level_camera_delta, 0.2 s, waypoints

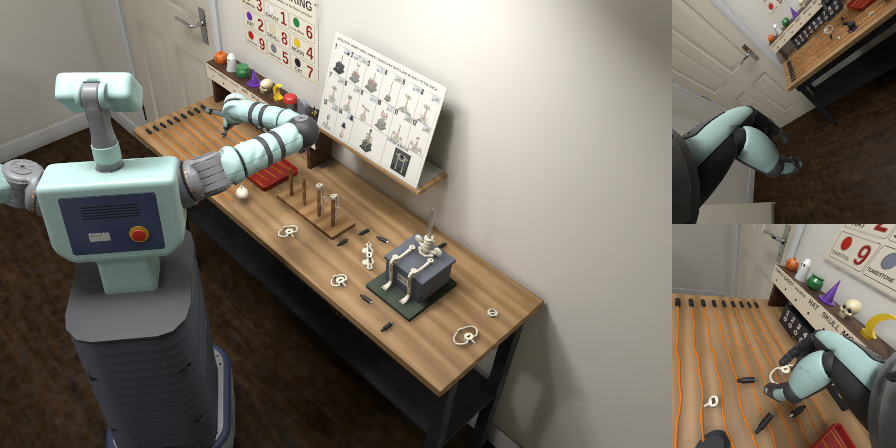R -355 1280 1825, -37 93 5, 18 1 98, 19, tips 13 18 105, 13 62 106, 6 37 62. L -1014 1159 1584, 1 100 0, -47 0 -88, 14, tips 13 -21 105, 13 -58 106, 6 -37 62. Base. Camera 1409, 1 68 73, 100 -1 0

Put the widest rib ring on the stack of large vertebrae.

R524528537501486501499t500500500i500500500m500500500 L500500500500500500499t500500500i500500500m500500500 B500500500
